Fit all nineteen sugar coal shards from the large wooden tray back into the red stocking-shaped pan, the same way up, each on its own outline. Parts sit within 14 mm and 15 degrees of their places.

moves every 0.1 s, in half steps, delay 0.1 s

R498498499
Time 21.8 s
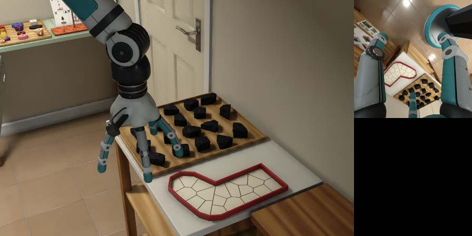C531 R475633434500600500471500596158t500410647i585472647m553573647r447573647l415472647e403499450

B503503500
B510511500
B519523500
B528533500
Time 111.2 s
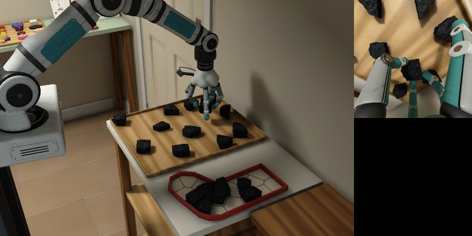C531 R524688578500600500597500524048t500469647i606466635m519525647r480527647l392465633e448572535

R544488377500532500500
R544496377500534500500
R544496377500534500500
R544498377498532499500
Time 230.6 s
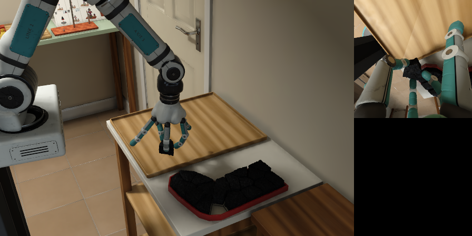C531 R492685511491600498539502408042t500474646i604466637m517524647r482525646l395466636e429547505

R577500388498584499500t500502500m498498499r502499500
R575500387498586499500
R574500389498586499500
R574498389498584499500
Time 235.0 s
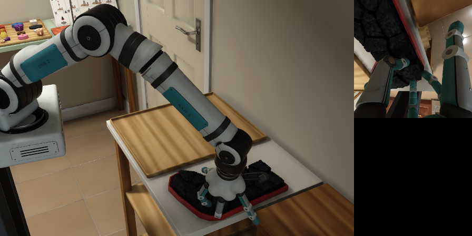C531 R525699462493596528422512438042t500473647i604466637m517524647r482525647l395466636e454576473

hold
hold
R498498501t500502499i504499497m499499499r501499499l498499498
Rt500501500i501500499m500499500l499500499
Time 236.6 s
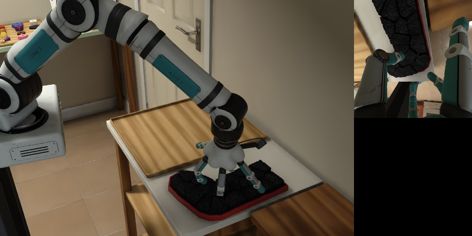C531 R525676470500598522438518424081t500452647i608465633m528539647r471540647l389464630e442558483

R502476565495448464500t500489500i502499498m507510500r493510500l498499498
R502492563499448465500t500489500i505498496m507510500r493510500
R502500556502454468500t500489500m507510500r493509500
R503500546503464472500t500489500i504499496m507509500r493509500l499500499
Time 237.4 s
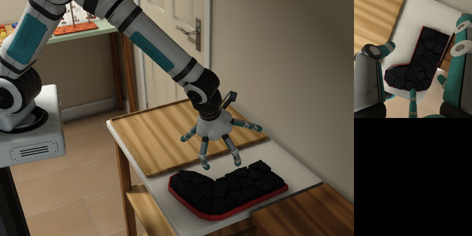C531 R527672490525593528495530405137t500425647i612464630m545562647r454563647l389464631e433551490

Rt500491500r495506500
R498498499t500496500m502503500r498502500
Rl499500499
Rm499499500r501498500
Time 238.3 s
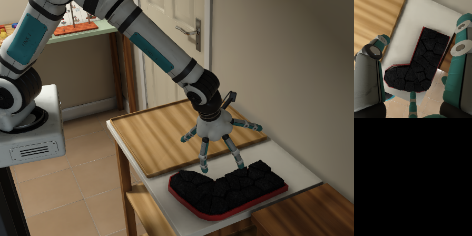C531 R527671490525593529495531405154t500415646i612464629m550569647r450569647l389464631e433551489

hold
hold
hold
hold
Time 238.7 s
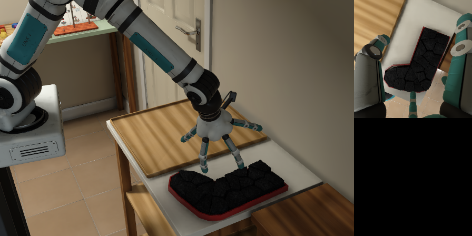C531 R527671490525593529495531405154t500415646i612464629m550569647r450569647l389464631e433551490

hold
hold
hold
hold
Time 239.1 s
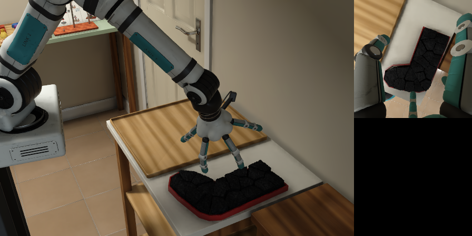C531 R527671490525593529495531405154t500415646i612464629m550569647r450569647l389464631e433551490

done
